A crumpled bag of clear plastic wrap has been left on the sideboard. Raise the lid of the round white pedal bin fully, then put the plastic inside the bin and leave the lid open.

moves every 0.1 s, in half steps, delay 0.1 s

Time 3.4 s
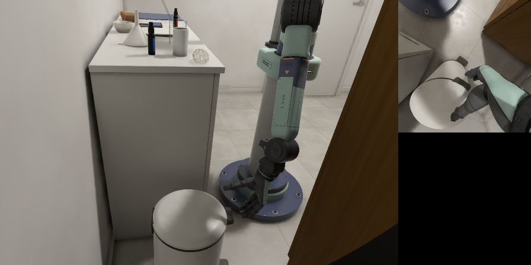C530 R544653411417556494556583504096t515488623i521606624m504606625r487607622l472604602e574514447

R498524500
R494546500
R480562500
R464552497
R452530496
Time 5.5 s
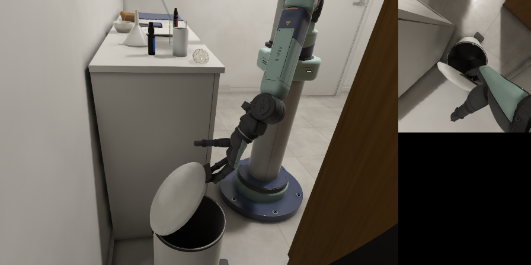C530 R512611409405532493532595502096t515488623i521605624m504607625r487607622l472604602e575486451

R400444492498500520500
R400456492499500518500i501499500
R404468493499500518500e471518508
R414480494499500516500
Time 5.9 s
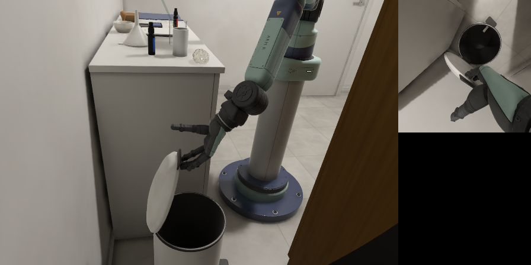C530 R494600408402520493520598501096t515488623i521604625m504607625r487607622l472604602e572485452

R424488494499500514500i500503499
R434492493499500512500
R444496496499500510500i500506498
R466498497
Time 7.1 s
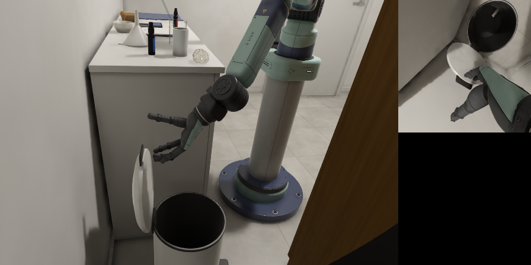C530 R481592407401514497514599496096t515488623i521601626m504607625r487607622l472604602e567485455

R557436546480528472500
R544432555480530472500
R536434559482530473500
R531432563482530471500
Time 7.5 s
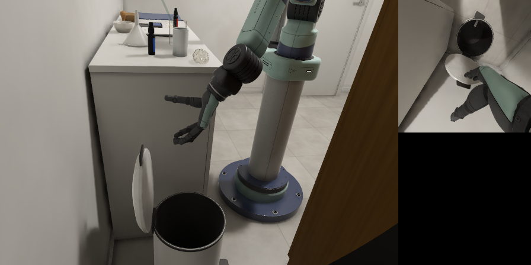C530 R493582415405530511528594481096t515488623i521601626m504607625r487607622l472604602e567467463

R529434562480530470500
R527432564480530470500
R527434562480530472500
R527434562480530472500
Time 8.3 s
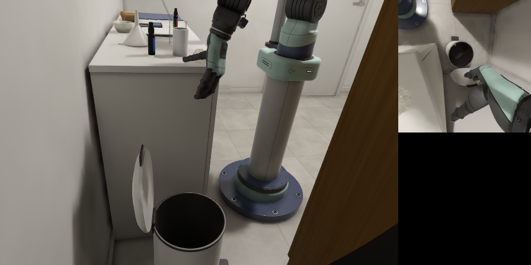C530 R505559439430565530544572446096t515488623i521601626m504607625r487607622l472604602e562440496

R516448553480532476500
R514452551480532476500
R510456551478532476500
R508460547478532478500
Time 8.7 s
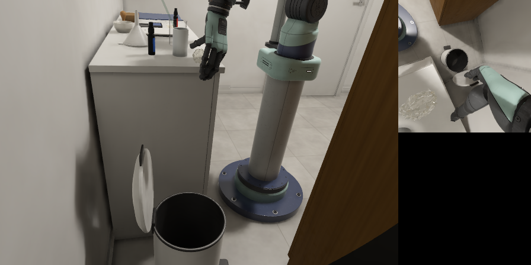C530 R509549449447579532541557429096t515488623i521601626m504607625r487607622l472604602e564433512

R507462545477532480500
R503466542477534480500e513484563
R499470542477534480500
R497474540477534482500
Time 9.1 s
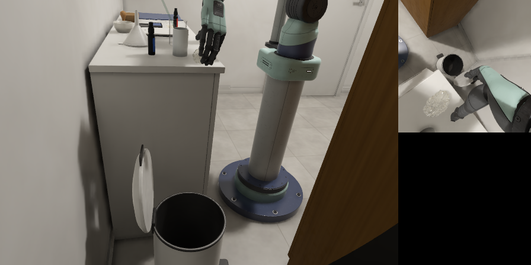C530 R511543457464589528532540414096t515488623i521601626m504607625r487607622l472604602e567429524

R495478536477534484500
R493480534477534484500
R494482532479534484500
R491482533479534484500
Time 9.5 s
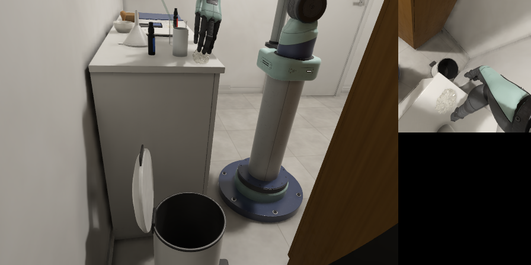C530 R511539464480596521515524404096t515488623i521601626m504607625r487607622l472604602e569427533

R491484533477534486500
R491484533477534486500
R494484532479534486500
R494486528483528487500
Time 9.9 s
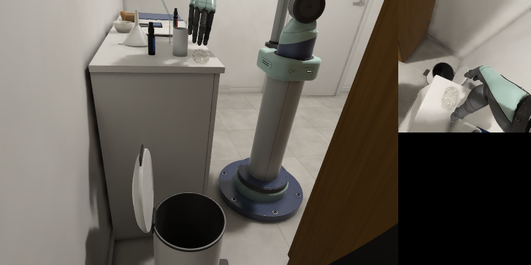C530 R510535469492599510495509401096t515488623i521601626m504607625r487607622l472604602e572426540

R496490522485522489500
R497494512490514493500
hold
hold
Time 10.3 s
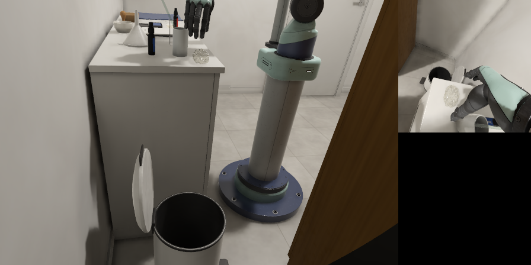C530 R509533473500600500480500402096t515488623i521601626m504607625r487607622l472604602e575425544

hold
R502524500
R504546500
R506568500
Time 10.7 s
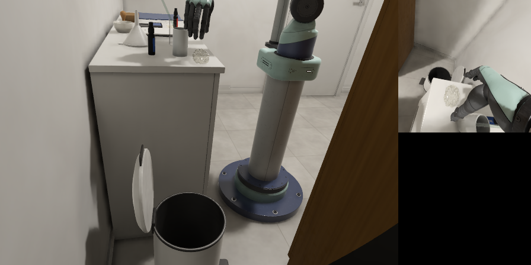C530 R509535473500600500479500402096t515488623i521601626m504607625r487607622l472604602e574425544

R504572498
R502572500
R502560500
R502538500
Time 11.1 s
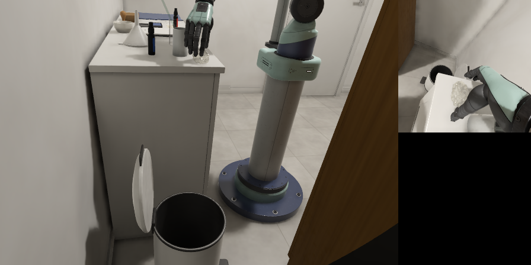C530 R510548473500600500480500402096t515488623i521601626m504607625r487607622l472604602e565430546

R500518500
R500504500
hold
hold
Rt500505501i500498500m500494500r500494500l500496502
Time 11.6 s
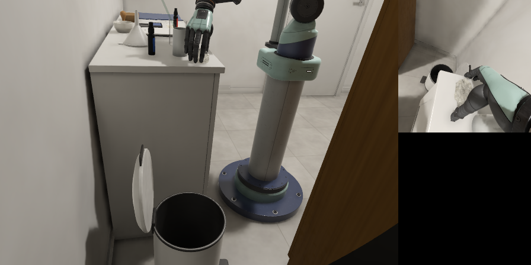C530 R510552473500600500480500402096t515488623i521601626m504607625r487607622l472604602e561432547

Rt500511501i500491500m500488500r500488500l500491505
Rt500514501m500488500r500488500
Rt500513500i500494498m500488500r500488500l501494503
Rt500512500i500493499m500488500r500488500l501491503
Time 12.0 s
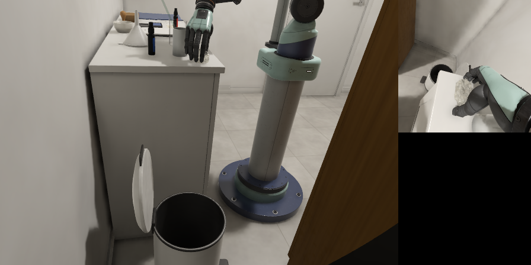C530 R510552473500600500480500402078t515500624i521592626m504594625r488594622l472596607e561432547

Rt500513500i500489500m500488500r500488500l501490502
Rt500513500i500488500m500488500r500488500l500489501
Rt500511500i500488500m500488500r500488500l500487500
Rt500510500i500488500m500488500r500488500l500488500
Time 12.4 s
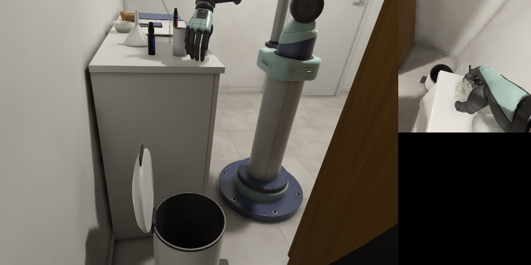C530 R510552473500600500480500402051t515514625i521580626m504581626r488579622l473583609e561432547

Rt500509500i500488500m500488500r500495500l500489500
Rt500497500i500494500m500494500r500495500l500495500
Rt500501499i500498499m500498499r500495500l500495500
Rt500509499i500495499m500496499r500493500l500495500
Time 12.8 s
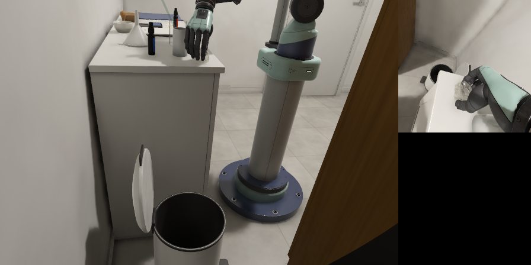C530 R510552473500600500480500402043t515514625i521571626m504572626r488570622l473571609e561432547

Rt501518497i500492498m500495498
R500498500t501520497i500490498m500494498
R500484500m500495498l500499500
R500466500m500495499r500498500l500499500
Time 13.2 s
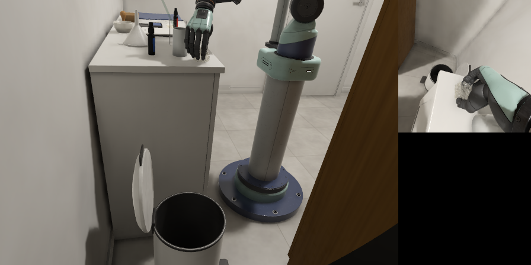C530 R510552473500600500480500402031t516522624i521567625m504570625r487565622l473566609e561432547

R498448500t500512498i500493499m500495499l500498500
R500438500i500493499m500495499r500497500l500498500
R500440500t500512498i499492499m500495499l500498500
R500448500t500512497m500494499r500496499l500498500
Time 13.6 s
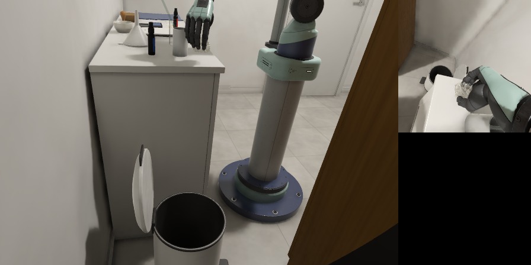C530 R510542473500600500480500402026t516525624i521565625m504568625r487564622l472564609e567428546

R500468500i499492498l500498500
R500486500t500510498i500493498r500496499l500497500
Rt500506499i500495499
Rt500504499i500496499
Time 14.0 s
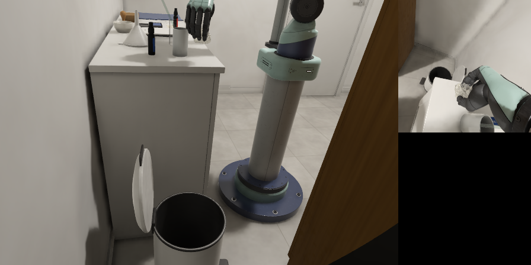C530 R510537473500600500480500402024t516525624i521564625m504566625r487561622l472561609e573426544

Rt500504500i500497500m500497500
Rt499504500
Ri500497500m500498500
Rm500497499r500497500l500499500
R498500496l500498500
R494504477500504500500t500507499
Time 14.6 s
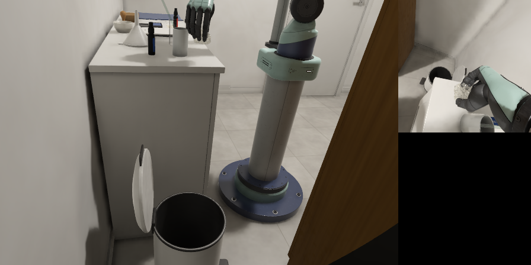C530 R510537473500600500480500402031t515520625i521565626m504566626r487560622l472560609e573426544

R488510453502508500500
R480518424504512498500
R475526402504516498500
R476538390504518498500
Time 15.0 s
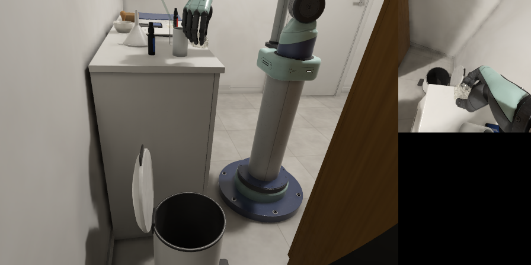C530 R508539464501600502474502403031t515519625i521565626m503566626r487559622l472559609e569427540

R479550386504520498500
R484566390504520498500
R490578399504518500500
R497592410504516500500
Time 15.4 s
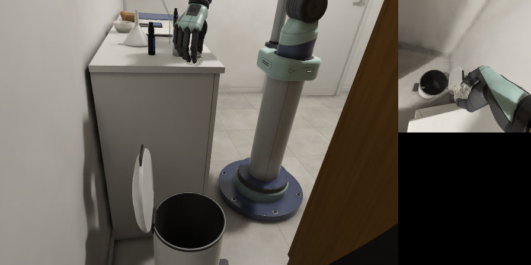C530 R504549443503600504463505407031t515519625i521565626m503566626r487559622l472559609e560433523

R500602420504516500500
R507610432502514500500
R512616443502512500500
R516618453502512500500
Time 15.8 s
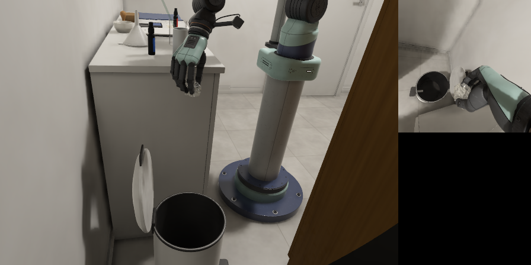C530 R504567429504600506454507411031t515519625i521565626m503566626r487559622l472559609e553443504

R519622457502510500500
R519622461502510500500
R521622463502510500500
R521622463502510500500
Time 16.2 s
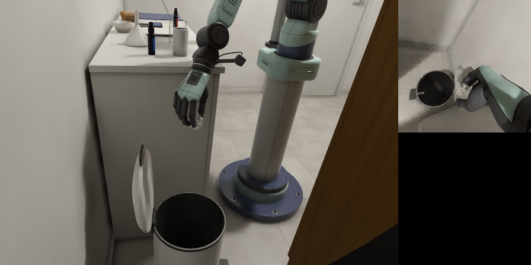C530 R507590421505600507449509415031t515519625i521565626m503566626r487559622l472559609e548456490

R521622463502510500500
R521622463500508500500
R521622463500508500500
R521622465502510500500
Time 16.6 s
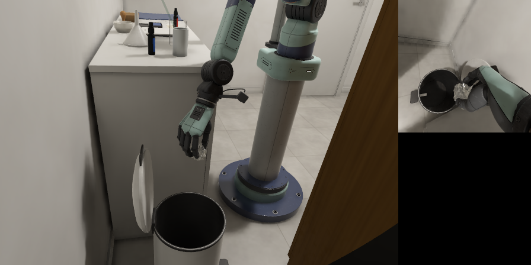C530 R511612414506599508444510418031t515519625i521565626m503566626r487559622l472559609e546473477

R521622463502510500500
R517618467502508500500
R512614473500506500500
R508610479500506500500
